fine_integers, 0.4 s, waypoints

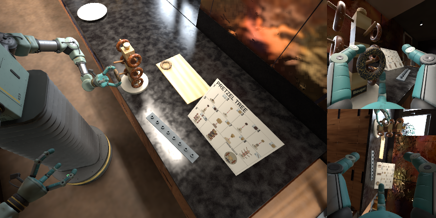R 297 -395 1166, 63 71 -30, 56 -16 81, 112, tips 0 -64 147, 56 32 147, -56 31 147. L 521 105 1047, 78 -33 52, -59 -65 48, 92, tips 0 60 147, 46 -22 147, -46 -23 147. Base. Camera 649 -642 1888, 12 48 -87, 98 -22 1
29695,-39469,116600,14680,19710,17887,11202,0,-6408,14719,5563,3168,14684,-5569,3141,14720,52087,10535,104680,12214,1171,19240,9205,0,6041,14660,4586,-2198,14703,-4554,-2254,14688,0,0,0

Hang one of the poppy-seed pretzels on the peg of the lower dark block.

29683,-39457,116607,14676,19719,17870,11186,0,-6383,14722,5650,3134,14669,-5628,3148,14712,54416,11340,103597,12307,1353,19140,7729,0,6037,14624,2888,-1954,14575,-2819,-1995,14497,-3,1,-2
